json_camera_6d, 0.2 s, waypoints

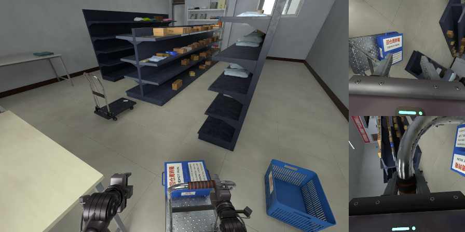R 196 306 664, -1 -41 91, 1 91 41, 32. L -191 277 571, 0 18 98, 0 -98 18, 60. Base. Head 0 34. Camera 1425, 0 -82 -57
{"right": {"position": [0.196, 0.306, 0.664], "rotation": [1.000, -0.011, 0.001, 0.009, 0.913, 0.407], "gripper": 0.032}, "left": {"position": [-0.191, 0.277, 0.571], "rotation": [-1.000, 0.001, -0.001, -0.001, -0.984, 0.176], "gripper": 0.060}, "base": [0.000, 0.000, 0.000], "head": [-0.001, 0.602]}

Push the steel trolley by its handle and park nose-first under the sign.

{"right": {"position": [0.194, 0.304, 0.666], "rotation": [1.000, -0.013, 0.006, 0.009, 0.911, 0.412], "gripper": 0.000}, "left": {"position": [-0.191, 0.277, 0.571], "rotation": [-1.000, 0.001, -0.001, -0.001, -0.984, 0.178], "gripper": 0.060}, "base": [0.045, -0.012, 0.018], "head": [-0.001, 0.604]}
